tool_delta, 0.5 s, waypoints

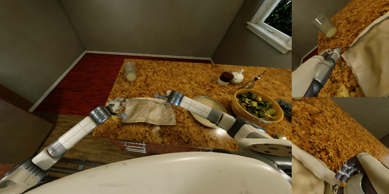R 163 614 422, 1 100 3, 17 -3 98, 12, tips 15 33 124, 21 61 125, 4 60 125, -12 61 122, -27 63 110. L -187 600 319, 1 100 7, -8 7 -99, 30, tips 55 -104 74, 27 -143 97, 4 -154 102, -17 -142 101, -40 -123 85. Base. Head -9 53. Camera 1598, 0 80 60, 100 0 0

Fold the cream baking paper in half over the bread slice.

R501497535499500500501t500500500i500500500m500500500r500500500l500501500 L500500500500500500499t500500500i500501501m500501501r499497496l500500500 B500500500 E499500
